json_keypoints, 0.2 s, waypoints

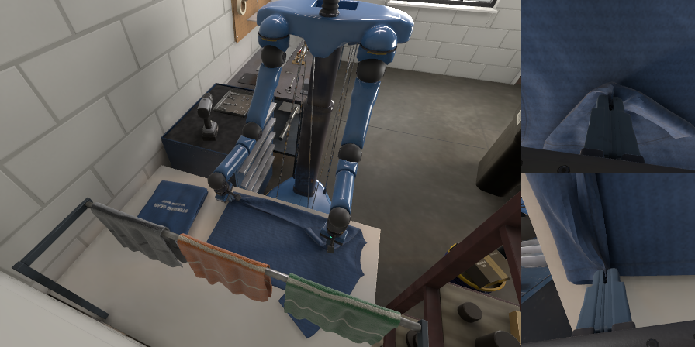R 552 -280 863, -32 0 -95, 95 0 -32, 2. L 632 241 879, -6 1 -100, -17 -99 0, 3. Base. Camera 1222 168 1902, -63 -26 -74, -36 93 -2
{"right": {"points": [589.9, -280.8, 976.9, 540.9, -280.4, 866.8, 562.2, -280.4, 859.6]}, "left": {"points": [639.4, 239.4, 999.1, 630.2, 229.5, 879.4, 634.1, 252.0, 879.4]}, "base": [0.0, 0.0, 0.000]}

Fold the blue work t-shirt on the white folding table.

{"right": {"points": [597.7, -280.2, 969.3, 545.6, -280.2, 860.6, 567.0, -280.2, 852.8]}, "left": {"points": [651.5, 239.0, 987.4, 638.2, 230.2, 867.9, 642.0, 252.3, 867.9]}, "base": [0.1, 0.0, 0.000]}
